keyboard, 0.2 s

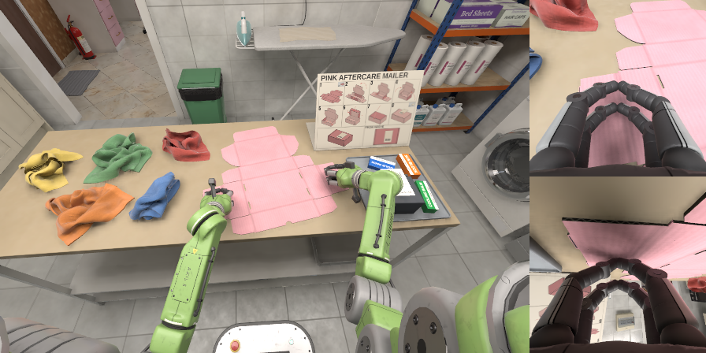R 252 662 544, -32 64 70, -91 0 -42, 0, tips 18 -5 145, 18 4 145, -18 4 144, -18 -4 144. L -155 662 439, -6 64 77, 100 0 8, 0, tips 18 7 146, 18 -6 146, -18 -7 145, -18 6 145. Base. Head -3 52. Camera 1511, 0 78 62, 100 0 0

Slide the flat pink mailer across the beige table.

-
